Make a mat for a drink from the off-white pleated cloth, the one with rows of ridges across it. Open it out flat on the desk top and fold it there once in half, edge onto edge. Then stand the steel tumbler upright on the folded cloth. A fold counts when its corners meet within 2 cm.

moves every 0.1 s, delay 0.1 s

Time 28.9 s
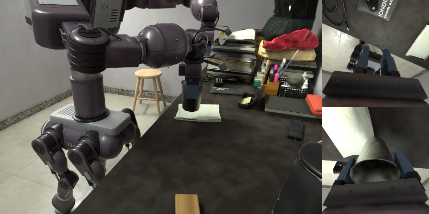C524 R529580456500600500492500400079e455531405 L554564538500600500492500400028e545500623

R522517541e530511529
R516520530
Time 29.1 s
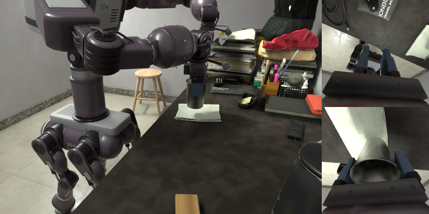C524 R534582465499600500492500400079e463534411 L554564538500600500492500400028e544500623

R510518518
R504511508
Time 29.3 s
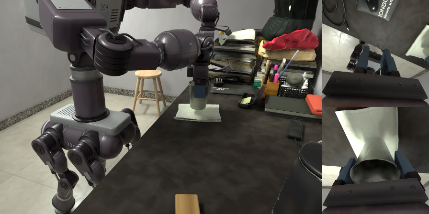C524 R537587471500600500492500400079e468536417 L554564538500600500492500400028e544500623

hold
R500500500
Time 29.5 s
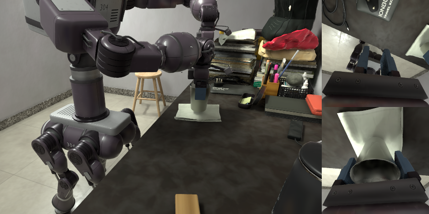C524 R538589472500600500492500400079e469538419 L554564538500600500492500400028e544500623

hold
R500501500
R500504500
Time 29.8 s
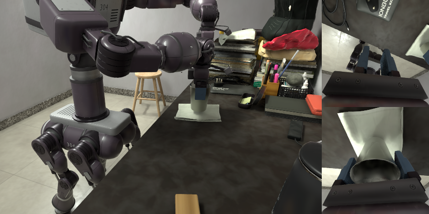C524 R538589472500600500492500400079e469538419 L554564538500600500492500400028e544500623

R500508500
R500511500
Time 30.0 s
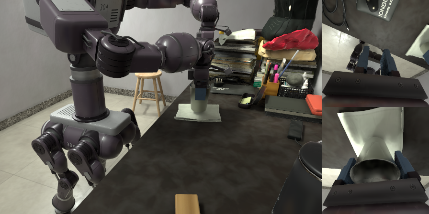C524 R538589472500600500492500400079e469538419 L554564538500600500492500400028e544500623

R500510500
R500506499
